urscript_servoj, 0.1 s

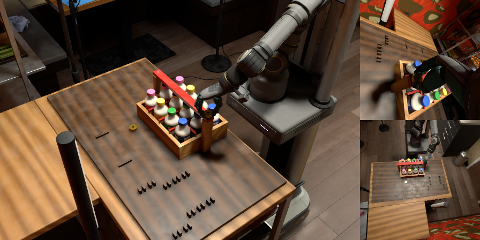R joints 49 -22 67 126 -18 46 75, 405 67 181, 1 0 -100, 72 -70 1, 18, tips 10 23 104, 21 52 105, 6 56 105. Torso joints 524. Base. Camera 994 734 977, -43 -59 -68, -81 58 0
servoj([0.8535, -0.3772, 1.1678, 2.1976, -0.3148, 0.8093, 1.3007])
rq_move(198)
set_thumb([0.010, 0.023, 0.104])
set_index([0.021, 0.052, 0.105])
set_middle([0.006, 0.056, 0.105])
set_torso([0.524])
set_base([0.000, 0.000, 0.0000])

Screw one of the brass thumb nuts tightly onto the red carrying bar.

servoj([0.8512, -0.3791, 1.1636, 2.1957, -0.3114, 0.8159, 1.3000])
rq_move(243)
set_thumb([0.014, 0.030, 0.103])
set_index([0.020, 0.049, 0.104])
set_middle([0.006, 0.052, 0.104])
